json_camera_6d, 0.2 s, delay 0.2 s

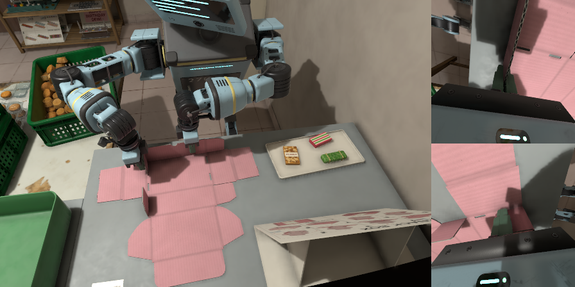R -253 78 950, 11 63 77, -17 -75 64, 0. L -84 18 998, 2 65 76, 17 75 -64, 3. Base. Camera 808, -2 -65 -76
{"right": {"position": [-0.253, 0.078, 0.950], "rotation": [-0.980, 0.195, -0.024, -0.165, -0.751, 0.639], "gripper": 0.000}, "left": {"position": [-0.084, 0.018, 0.998], "rotation": [0.985, -0.148, 0.094, 0.173, 0.748, -0.641], "gripper": 0.003}, "base": [0.000, 0.000, 0.000]}

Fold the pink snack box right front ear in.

{"right": {"position": [-0.207, 0.059, 0.963], "rotation": [-0.981, 0.194, -0.021, -0.162, -0.750, 0.642], "gripper": 0.000}, "left": {"position": [-0.084, 0.020, 1.000], "rotation": [0.986, -0.139, 0.095, 0.168, 0.750, -0.640], "gripper": 0.000}, "base": [0.000, 0.000, 0.000]}
